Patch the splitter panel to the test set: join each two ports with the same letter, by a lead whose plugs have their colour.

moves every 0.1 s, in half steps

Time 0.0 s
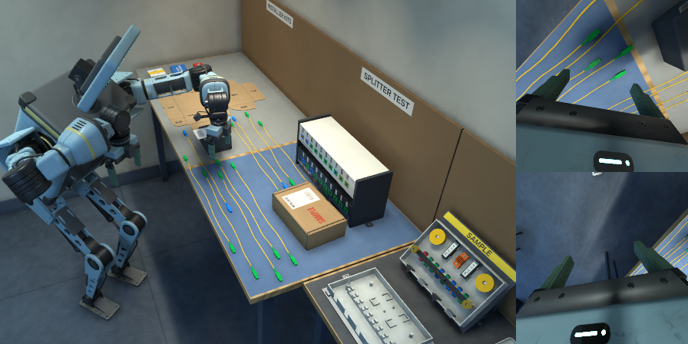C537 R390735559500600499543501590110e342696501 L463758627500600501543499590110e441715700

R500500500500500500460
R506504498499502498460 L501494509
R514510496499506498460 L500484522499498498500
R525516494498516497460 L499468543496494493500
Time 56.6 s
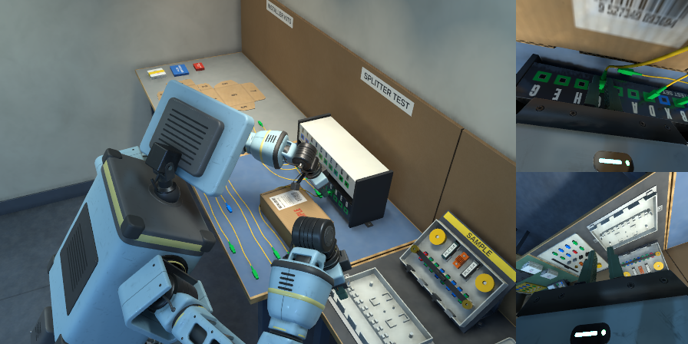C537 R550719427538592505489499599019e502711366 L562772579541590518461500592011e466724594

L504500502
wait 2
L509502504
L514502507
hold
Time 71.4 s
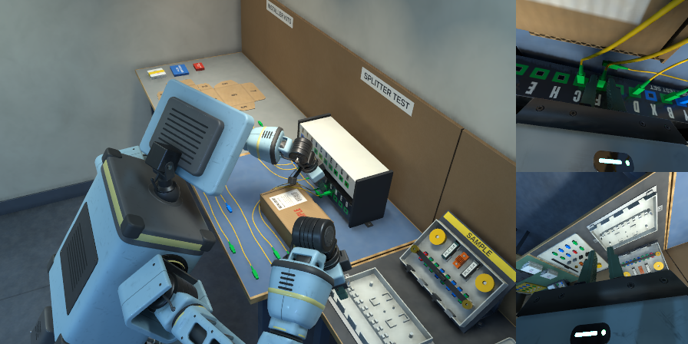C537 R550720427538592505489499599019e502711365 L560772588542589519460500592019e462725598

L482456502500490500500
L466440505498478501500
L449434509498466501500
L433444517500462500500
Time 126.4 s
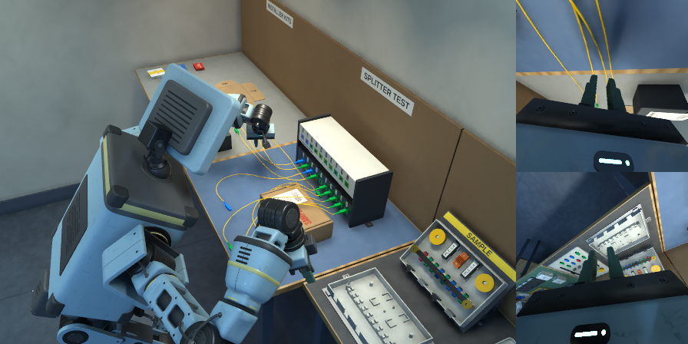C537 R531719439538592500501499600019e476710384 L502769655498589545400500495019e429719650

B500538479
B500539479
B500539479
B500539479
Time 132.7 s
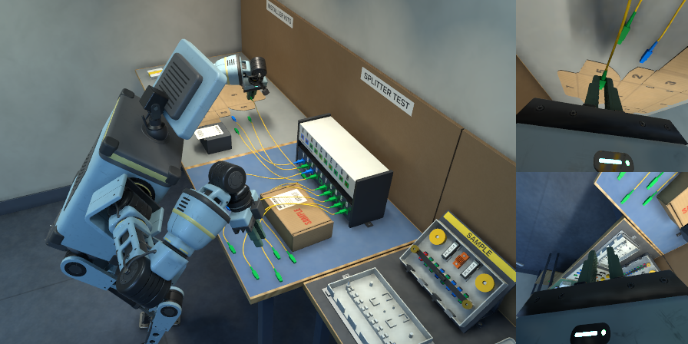C537 R502719468537592492523499597019e436710426 L491762744482589541408500460011e425720708

L469462563
L468462561
L469462560
L469460560
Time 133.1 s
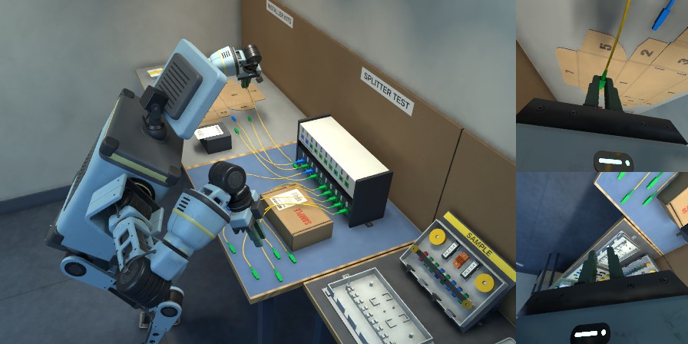C537 R502719468537592492523499597019e436710426 L483753759482589541408500460011e422719709

L470460557
L475464549
L480470539
L487482525
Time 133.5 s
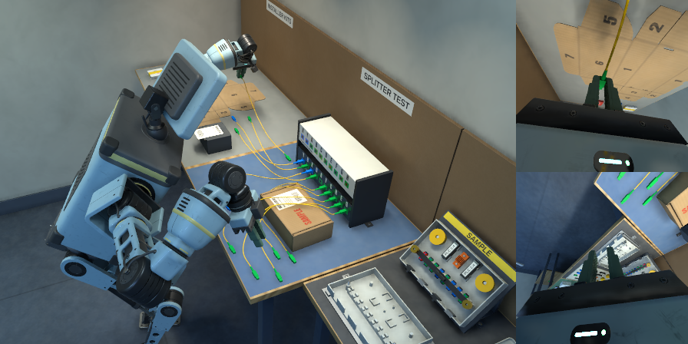C537 R502719468537592492523499597019e436710426 L478746768482589541408500460011e423716708

L494492513
hold
L501498502
hold
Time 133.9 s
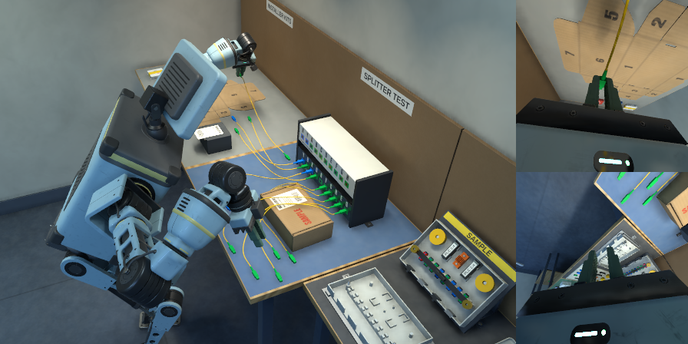C537 R502720468537592492523499597019e436710426 L477745770482589542408500460011e424716708

hold
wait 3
L497502499
hold
hold
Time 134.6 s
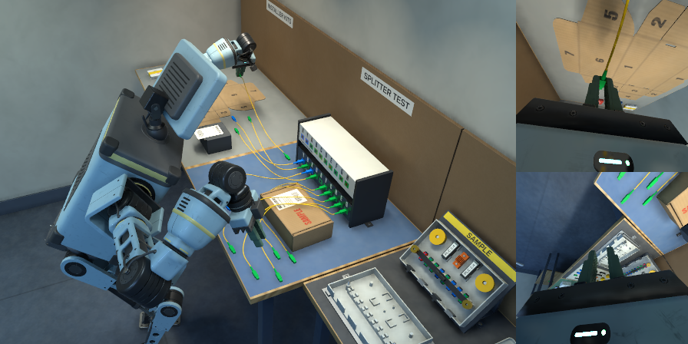C537 R502719468537592492523499597019e436710426 L477745770482589542408500460011e424716708

hold
hold
L504484491
L508468476
L516458447e497482499
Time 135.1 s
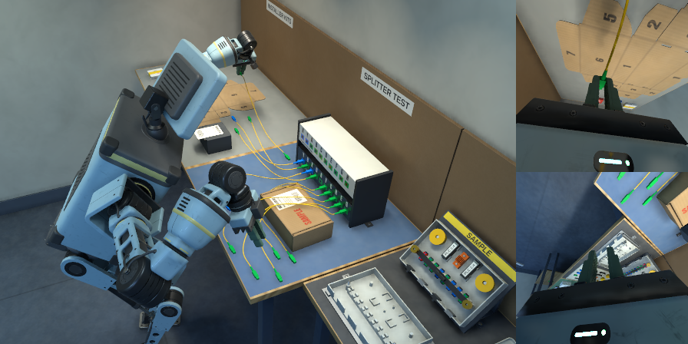C537 R502719468537592492523499597019e436710426 L478741766482589542408500460011e424715708

L521456422
L525462406500510500500
L526474400498522501500
L526484396498530501500e483494504
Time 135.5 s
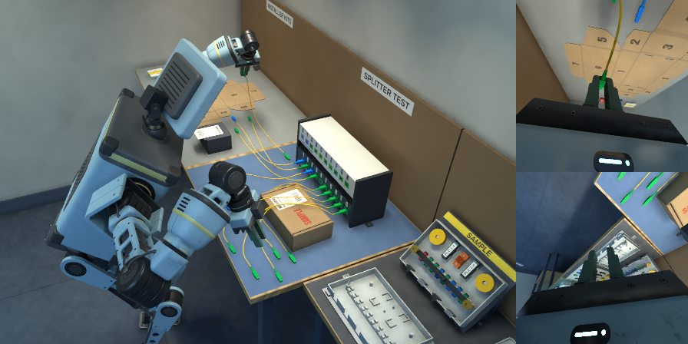C537 R502720468537592492523499597019e436710426 L484733746487589544404500471011e421713708

L525490394498532501500e482488502
L521494392498532501500e484486501
L520498390498534501500e493488500
L518502391498534501500e497494499
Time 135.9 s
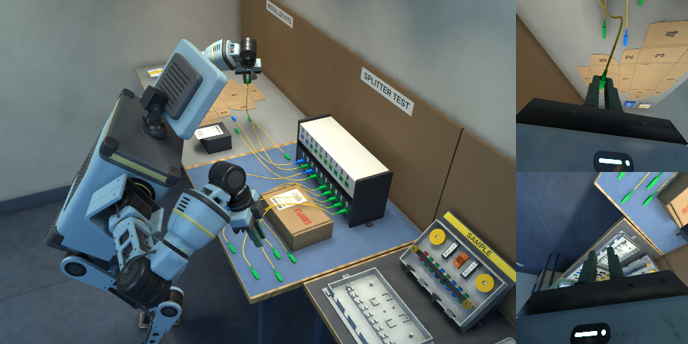C537 R502719468537592492523499597019e436710426 L488732723497589546400500495011e418711709

L515502390497534499500e503492498
L511504388497534499500e505490497
L509504388498534501500e514496496
L507506389498534501500
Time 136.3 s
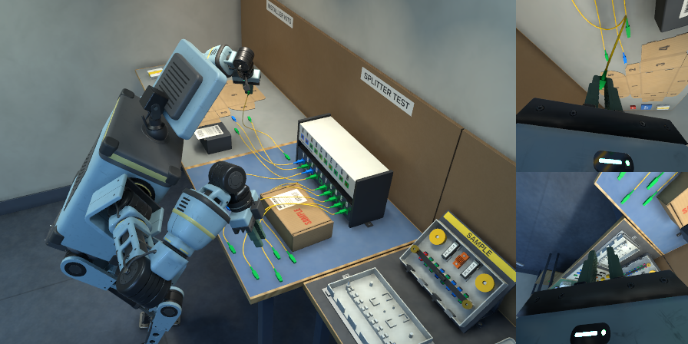C537 R502720467537592492523499597019e436710426 L490733699509589545402500520011e420709708

L505510390498534501500
L504510388498534501500
L503512386498534501500
L506512387497534499500e538478481
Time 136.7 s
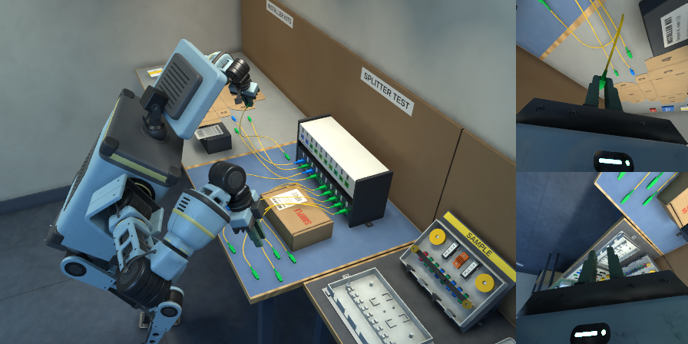C537 R502719468537592492523499597019e436710426 L491735675520589542410499544011e426707705

L510514389497534499500e540472477
L514516389500534500500
L517518389500534500500
L523518391498534501500
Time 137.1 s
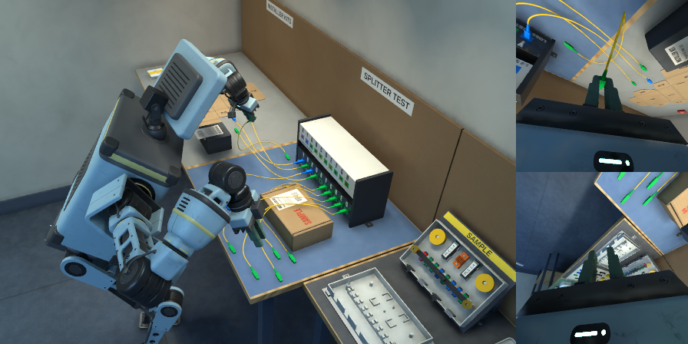C537 R502720468537592492523499597019e436710426 L494739651530589535424499565011e437701699

L528518392498536501500e564480452
L534520393500536500500e564480447
L537520395499534498500e562484444
L544520398497534499500
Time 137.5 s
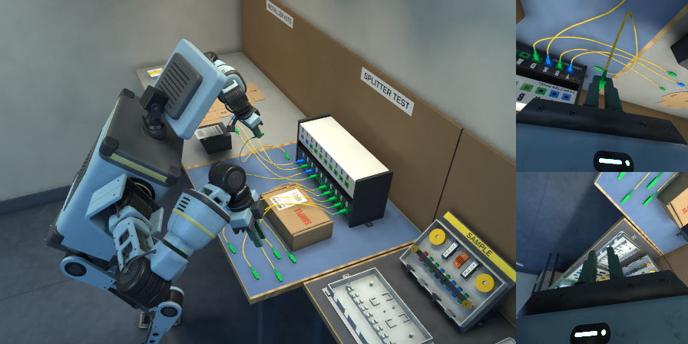C537 R502719467537592492523499597019e436710426 L501743628537589527444499583011e451697687

L551520401497534499500
L557520407500528500500
L563520410500520500500
L569520415499512498500
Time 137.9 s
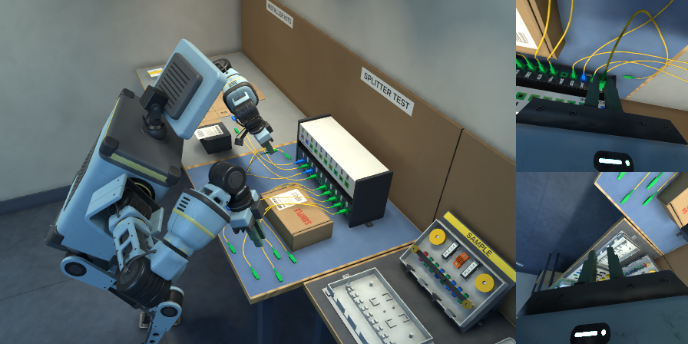C537 R502720468537592492523499597019e436710426 L514747608541589519460499591011e465698673

L575518424e547508422
L581518434e543506415
L589518443
L597518459
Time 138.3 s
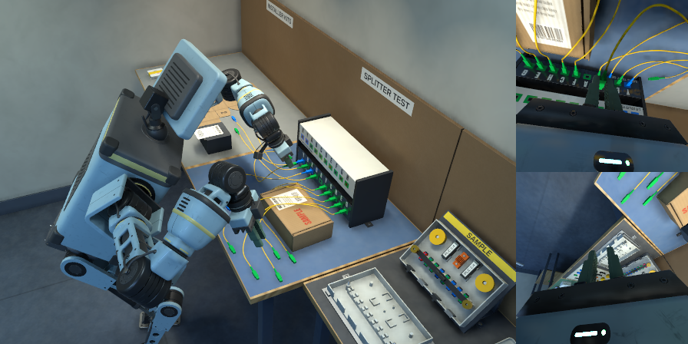C537 R502719467537592492523499597019e436710426 L532752594541589518461499592011e474700655

L601520476
L592536498
L576554515
L549568516
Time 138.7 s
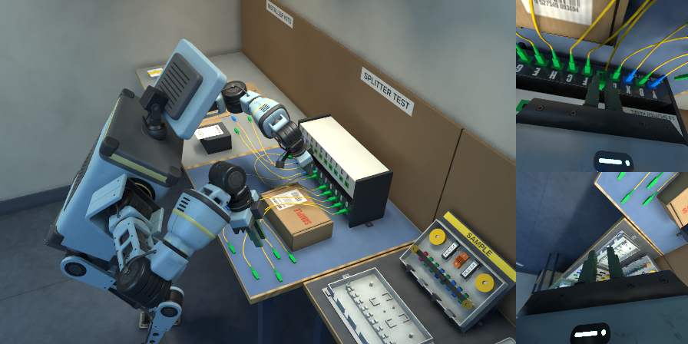C537 R502719468537592492523499597019e436710426 L550761593542589518461500592011e479708644

L523570509
L507556507
L502540506
L501522502
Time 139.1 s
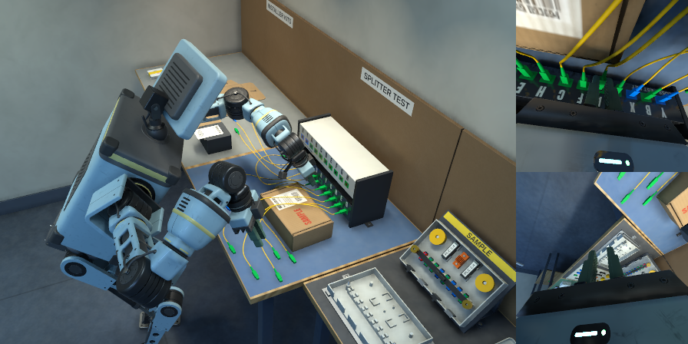C537 R502719468537592492523499597019e436710426 L552772594542589518461500592011e481714644

L501510502
hold
hold
L500500500
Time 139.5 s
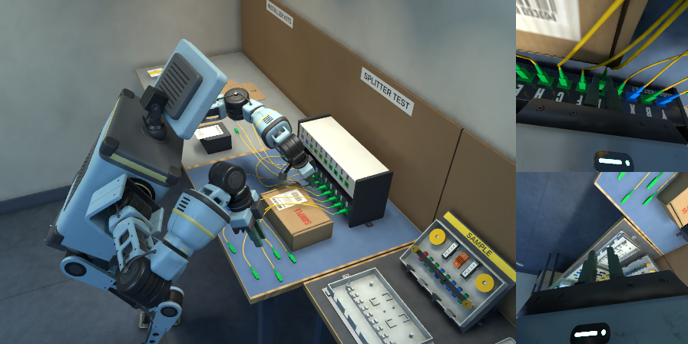C537 R502719468537592492523499597019e436710426 L552772594542589518461500592011e481715644

hold
hold
hold
hold
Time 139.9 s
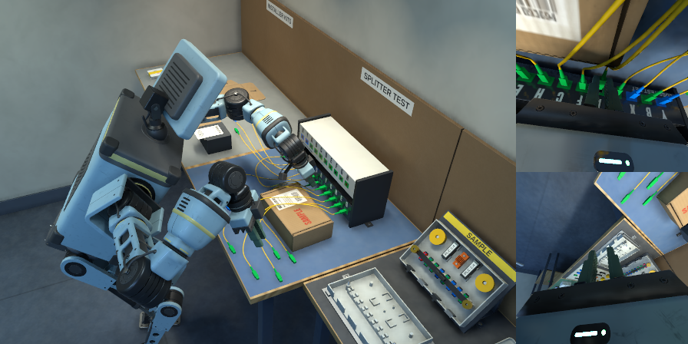C537 R502720468537592492523499597019e436710426 L552772594542589518460500592011e481715644

hold
hold
hold
L503500505
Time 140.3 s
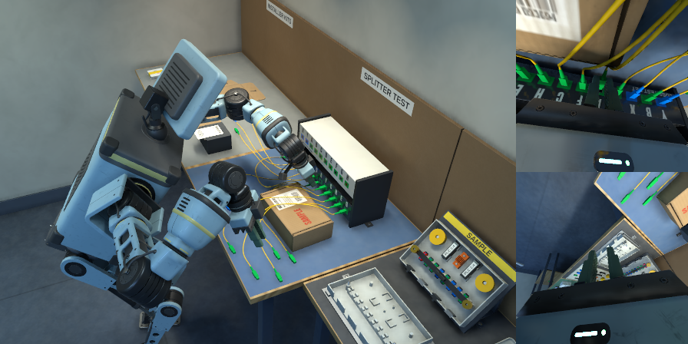C537 R502720468537592492523499597019e436710426 L552772594542589518461500592011e481715644

L508500509
L511500510501498502500
L510500505
L512500504500500500500
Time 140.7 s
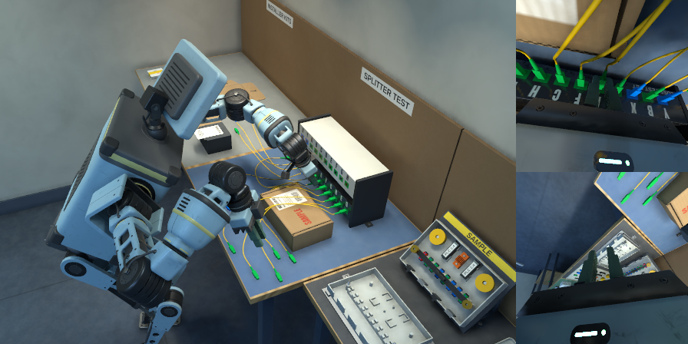C537 R502720467537592492523499597019e436710426 L554772596541589519460499592011e481715643

L513500506
L514500510
L518500513
L517502515
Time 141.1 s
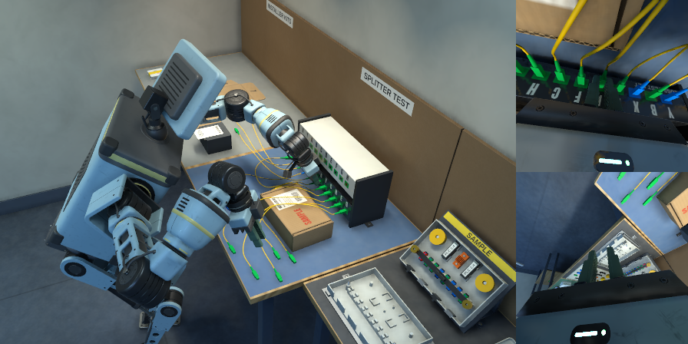C537 R502719467537592492523499597019e436710426 L556772596540590518461500592011e481716643

L521502518
L518502517
hold
hold
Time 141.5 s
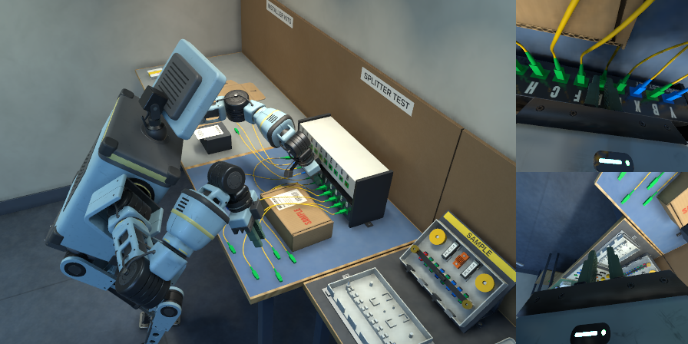C537 R502719467538592492523499597019e436710426 L556772597540590517461500592011e481716642

hold
L509502511
L504502507
L501502502
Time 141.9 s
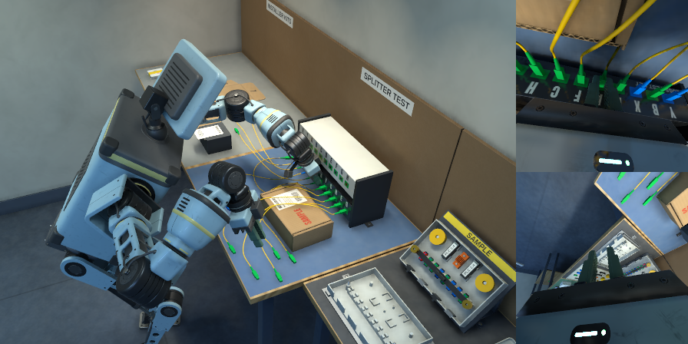C537 R502719467537592492523499597019e436710426 L556772597541590518461500592011e481716643

L497500499
L496500498
hold
hold
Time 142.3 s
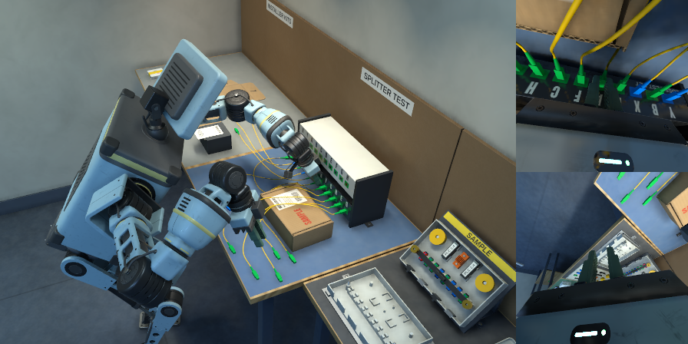C537 R502720468537592492523499597019e436710426 L557772597542589519460500592011e481716643

hold
hold
hold
L496500498
L500500500500500500500
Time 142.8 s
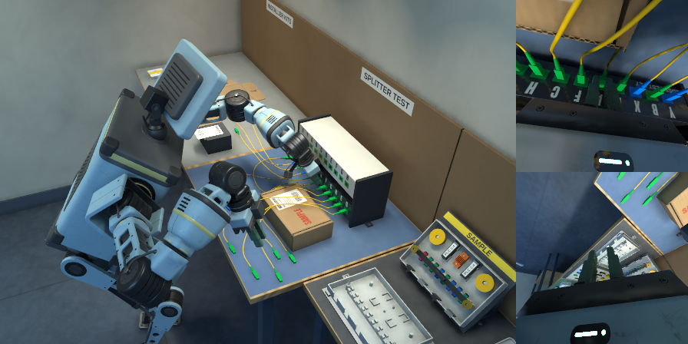C537 R502720468537592492523499597019e436710426 L557772597542589519460500592011e481716643

hold
hold
hold
L500500500500500500510
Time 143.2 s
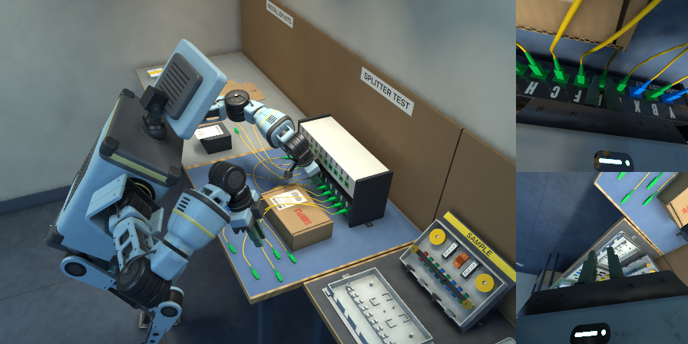C537 R502719468537592492523499597019e436710426 L557772597542589519460500592011e481716642

L500500500500500500508
hold
hold
L499498498
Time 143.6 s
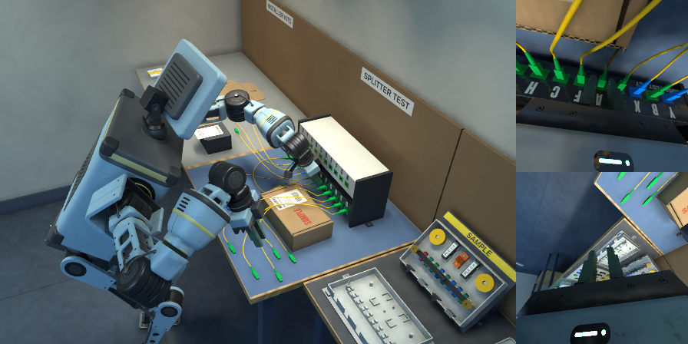C537 R502719468537592492523499597019e436710426 L557772597542589519460500592021e481716642

L493486497500502500500
L485470495500504500500
L472446501502512499500
L459426510501520497500
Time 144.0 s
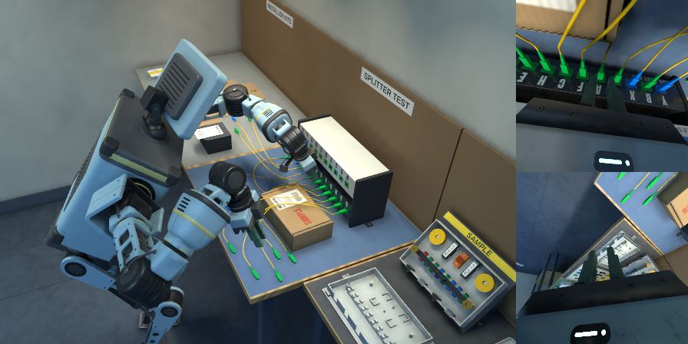C537 R502720467537592492523499597019e436710426 L552764596544588516466499594019e480712646

L451430534501526497500
L450448558501526497500
L453478578501526497500
L459502588500526496500
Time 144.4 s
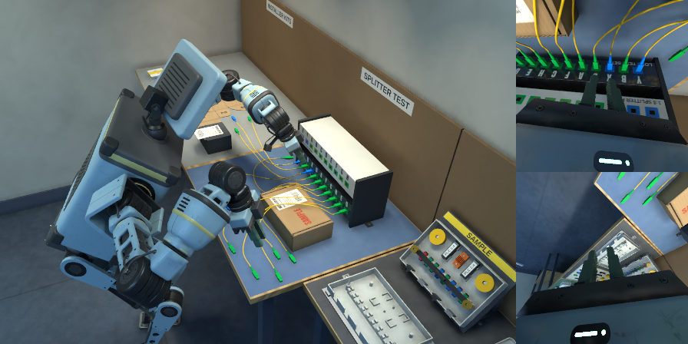C537 R502719467537592492523499597019e436710426 L543755607548587509483500598019e472706665

L465520594501518497500
L469532593500510500500
L473542591e445524573
L476546592500502500500e444520564
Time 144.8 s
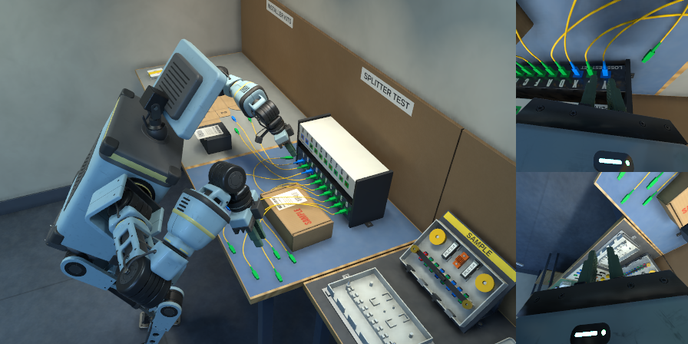C537 R502719468537592492523499597019e436710426 L535762630550587504492500600019e459711685

L480548591
L482552587
L485548576
L488540562
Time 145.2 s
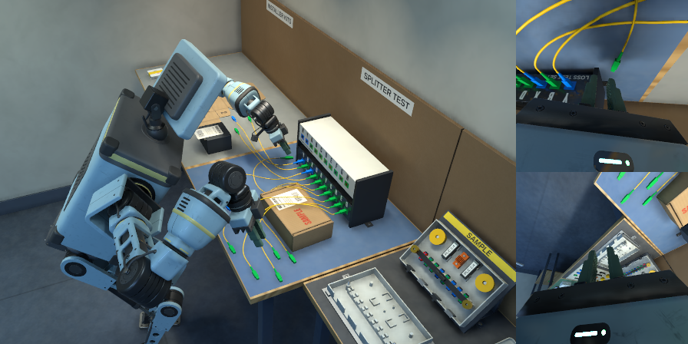C537 R502719468537592492523499597019e436710426 L531772647550587503493500600019e448717696

L493526540
L497514521
L500506507
hold
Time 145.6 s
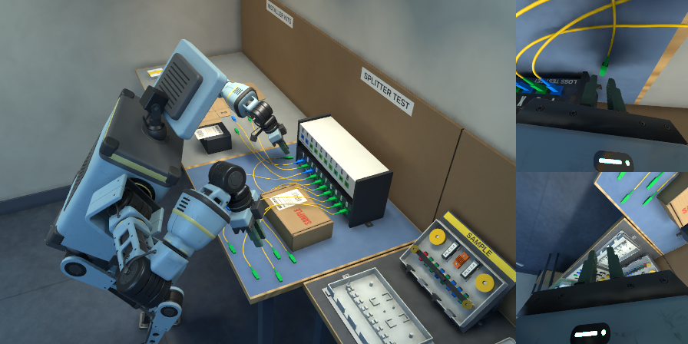C537 R502719467537592492523499597019e436710426 L531775651550587503493500600019e444719699

hold
L498516501501500502503
L499530503
L501534502
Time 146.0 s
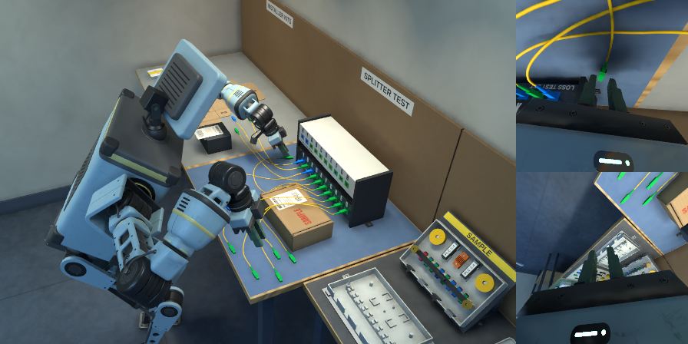C537 R502720468537592492523499597019e436710426 L530780652549587504493500600022e444721699

L501528502500502500500
L500520500
L500510500
hold
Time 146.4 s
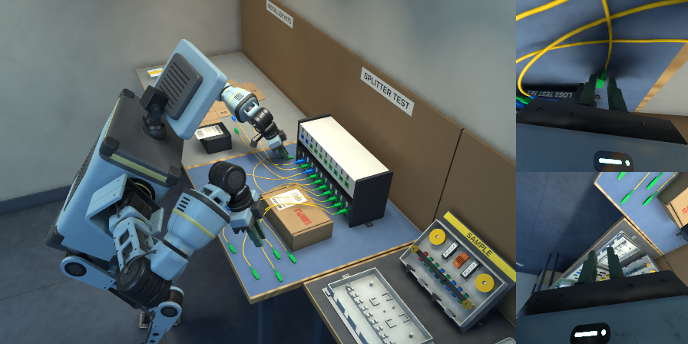C537 R502719468537592492523499597019e436710426 L531783652549587503494500600022e445722699

hold
L500500500500500500478
hold
hold
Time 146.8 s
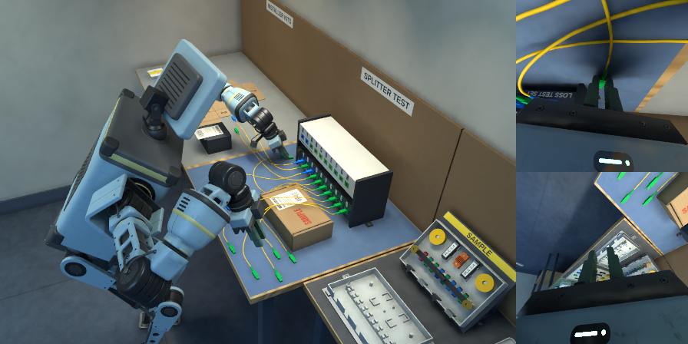C537 R502719468537592492523499597019e436710426 L531783652549587503494500600011e445722699

hold
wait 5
L493488485
L488476467
L483456444e519476485
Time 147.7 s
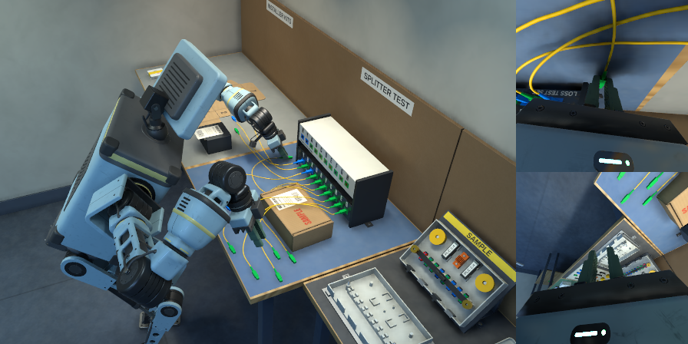C537 R502719468537592492523499597019e436710426 L529781649549587503494500600011e446722698

L480442425e528466477
L479434416e534462468
L484430413498498501500
L491428416498490501500
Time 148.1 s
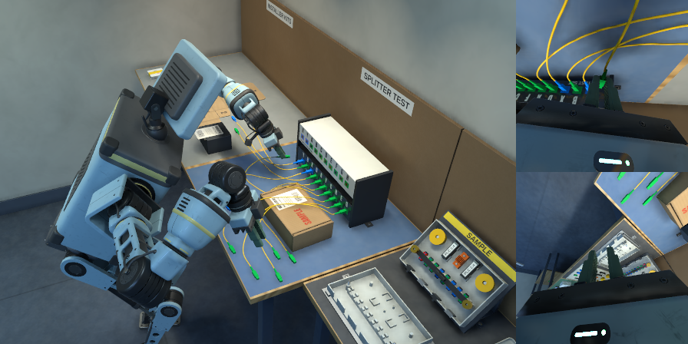C537 R502720468537592492523499597019e436710426 L525767631549587504493500600011e453714692

L500428419500482500500
L518428424500476500500
L533430433500470500500
L551444458500470500500
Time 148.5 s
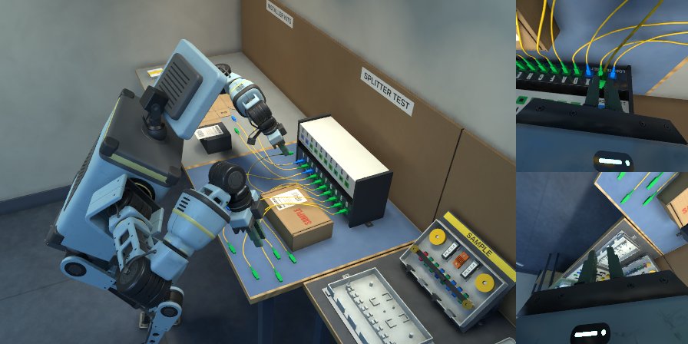C537 R502719468537592492523499597019e436710426 L529751615548587512475500597011e465705676

L565460482500474500500e533476436
L559478503499480498500e521486455
L544490510499488498500
L527498509
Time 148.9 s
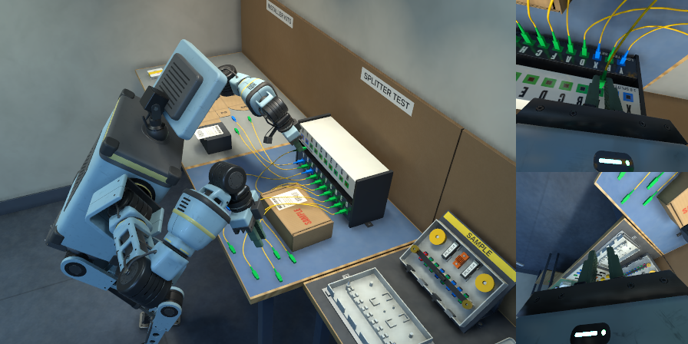C537 R502720467537592492523499597019e436710426 L539746614545587519461500592011e470701666

L513498506500498500500
hold
hold
hold
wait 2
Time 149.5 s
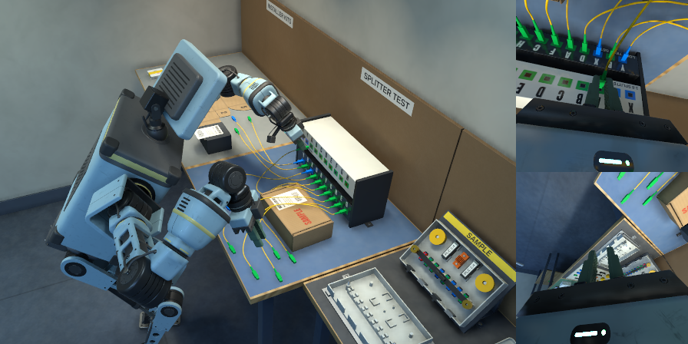C537 R502719468537592492523499597019e436710426 L542745615545587520460500592011e470702665

L505502504502500499500
L510502508502502499500
L512502507
L512500507
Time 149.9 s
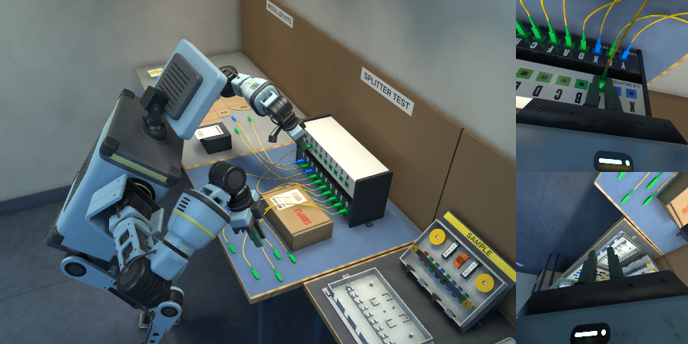C537 R502719468537592492523499597019e436710426 L544746616546587520461500592011e470702665

L510500505
L509500504
hold
hold
hold
